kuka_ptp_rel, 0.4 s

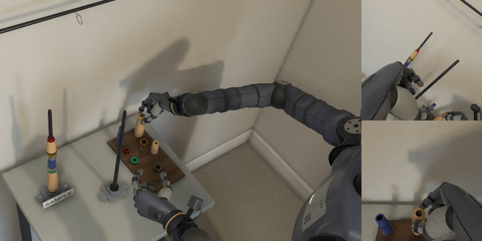R joints 59 39 -65 92 24 -71 111, 686 -207 102, 39 36 -85, 67 -74 0, 11, tips 15 28 125, 15 66 126, 6 43 74, -10 40 66, -21 39 60. L joints 22 36 -12 133 38 -58 96, 528 119 306, 37 -89 -25, -92 -38 0, 27, tips 15 -18 125, 15 -76 125, 6 -43 74, -10 -40 66, -21 -39 60. Torso joints 594. Camera 365 773 1303, 13 -65 -75, -90 -39 18

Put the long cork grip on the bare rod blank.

R: PTP_REL {A1 0.36, A2 0.07, A3 0.23, A4 0.31, A5 0.38, A6 -0.52, A7 -0.27}
R: GRIP(0.0)
R: SET_thumb({thumb_x 1.2, thumb_y 15.3, thumb_z -6.2})
R: SET_index({index_x 2.6, index_y -15.2, index_z -6.1})
R: SET_middle({middle_x 0.1, middle_y 0.0, middle_z -5.5})
R: SET_ring({ring_x -0.2, ring_y -0.1, ring_z -5.2})
R: SET_little({little_x 0.6, little_y 0.8, little_z -4.9})
L: GRIP(27.2)
